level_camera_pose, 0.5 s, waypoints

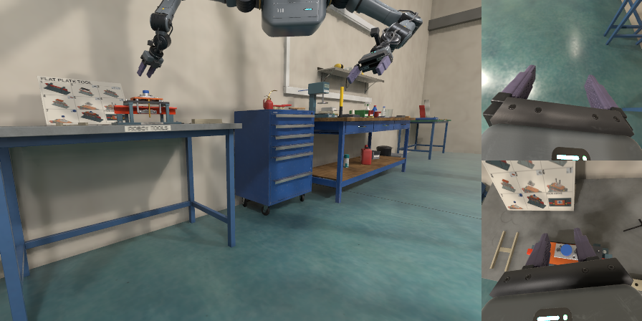R -511 -259 1332, -64 65 42, 55 0 84, 46. L 437 -159 877, -62 62 -49, -54 12 83, 94. Base. Camera 869, 0 16 99, 100 1 0
R372435583436565542555500584046 L609460469438562451446512583094 B500500500

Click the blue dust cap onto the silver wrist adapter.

R372431583436565542555500583046
